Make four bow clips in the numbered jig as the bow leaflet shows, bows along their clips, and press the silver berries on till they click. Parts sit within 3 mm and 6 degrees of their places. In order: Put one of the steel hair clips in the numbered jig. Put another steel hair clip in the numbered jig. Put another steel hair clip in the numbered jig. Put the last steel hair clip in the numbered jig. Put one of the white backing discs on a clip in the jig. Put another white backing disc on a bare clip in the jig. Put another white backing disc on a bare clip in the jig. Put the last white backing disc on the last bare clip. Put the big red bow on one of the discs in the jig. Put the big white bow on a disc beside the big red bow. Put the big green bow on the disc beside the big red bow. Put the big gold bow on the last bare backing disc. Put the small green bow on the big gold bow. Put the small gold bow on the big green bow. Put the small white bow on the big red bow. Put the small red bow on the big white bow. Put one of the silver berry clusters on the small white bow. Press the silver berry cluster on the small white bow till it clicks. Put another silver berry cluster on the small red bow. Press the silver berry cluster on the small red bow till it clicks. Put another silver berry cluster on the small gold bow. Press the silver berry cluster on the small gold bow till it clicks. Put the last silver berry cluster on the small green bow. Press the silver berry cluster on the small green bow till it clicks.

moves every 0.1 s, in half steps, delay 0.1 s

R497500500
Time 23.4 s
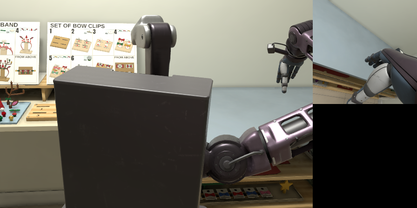C523 R600581484500600500522500597081t513490603i518589604m503590605r489590602l476588586e608561400

R497496500
R497486500e500488500
R498472501e500474500
R498458501e500462500
R497448500e498456501
R497448500e498454501
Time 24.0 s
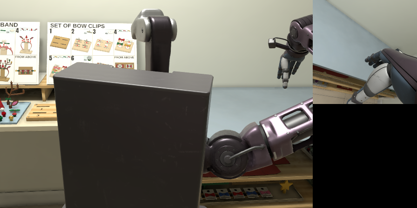C523 R600575484500600500522500597081t513490603i518589604m503590605r489590602l476588586e607554400

R497452500e500456500
R499456498e502458499
R499456498e502458499
R497454500e500458500
R498456501e500458500
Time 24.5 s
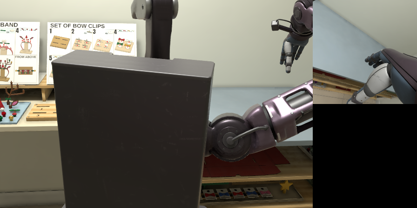C523 R600563484500600500522500597081t513490603i518589604m503590605r489590602l476588586e607543400

R498460501e502460499
R497460500e502460499
R497458500e502460499
R497454500e500458500
R497456500e502460499
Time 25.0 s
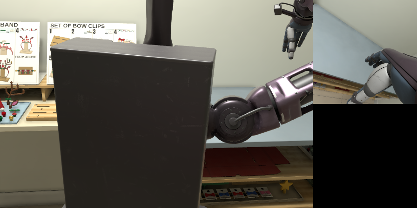C523 R600553484500600500522500597081t513490603i518589604m503590605r489590602l476588586e607533400

R497458500e502460499
R498458501e502458499
R498460501e502458499
R497470500e505466496
R497484500
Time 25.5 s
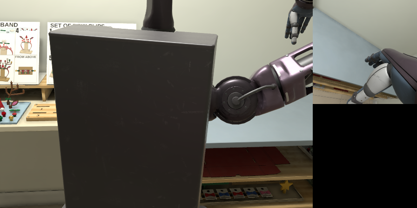C523 R600543484500600500522500597081t513490603i518589604m503590605r489590602l476588586e608522400

hold
hold
hold
hold
hold
R491504502499496498500
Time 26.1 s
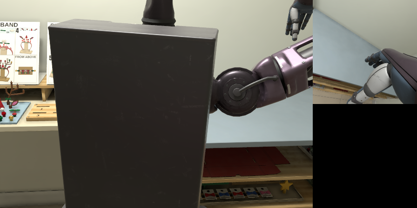C523 R600542484500600500522500597081t513490603i518589604m503590605r489590602l476588586e608522400

R481516505497490500500
R468530508494480499500e509518514
R455544511494472499500e514528520
R444556510494464499500e516536523
R434564505493460501500e516542523
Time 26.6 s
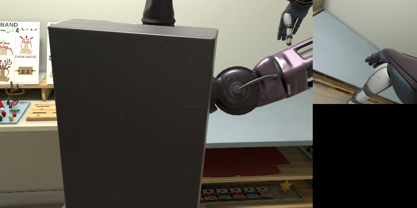C523 R593549486501600497508503600081t513490603i518589604m503590605r489590602l476588586e610526404

R428570497494454502500e518550522
R424572490495452504500e517552517
R424572480498450504500e517558512
R425568471498450504500e516560507
R430564465501452504500e514560501
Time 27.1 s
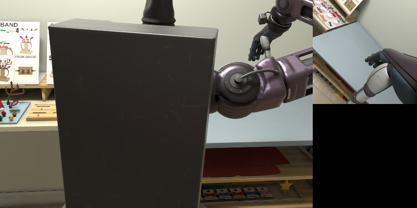C523 R576566483502600494468506595081t513490603i518589604m503590605r489590602l476588586e614539408

R436556460502456506500e512556493
R443550456504458505500e511554485
R452542457505464503500e507544484
R459536459505468503500e504536483
R465526464505474503500e503530485
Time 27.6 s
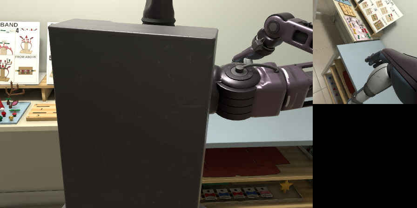C523 R562579473501600497437503578081t513490603i518589604m503590605r489590602l476588586e616550406

R473520470503480503500e503520485
R481516477501486502500e501514489
R486508486501490502500e501508492
R492504494
hold
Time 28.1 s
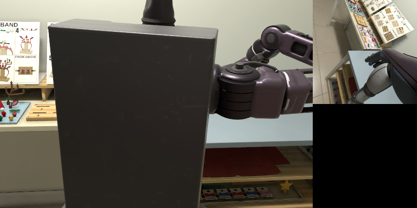C523 R557583467500600500427500568081t513490603i518589604m503590605r489590602l476588586e616554403

hold
B500501500
B501505500
B502512499
B503519498
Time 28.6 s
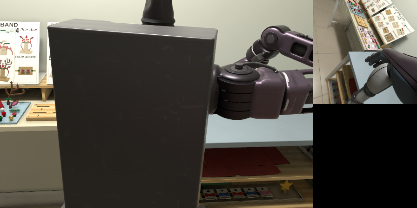C523 R556583468499600500427499568081t513490603i518589604m503590605r489590602l476588586e614554404

B505527498
B506533497
B507540496
B508546496
B509552496
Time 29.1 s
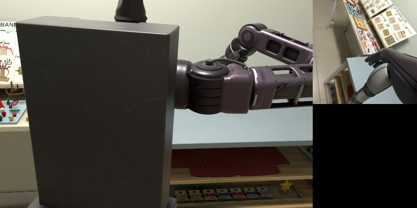C523 R539583474499600500428499569081t513490603i518589604m503590605r489590602l476588586e598554410

B510557495
B511561495
B512565495
B513568494
B513570494
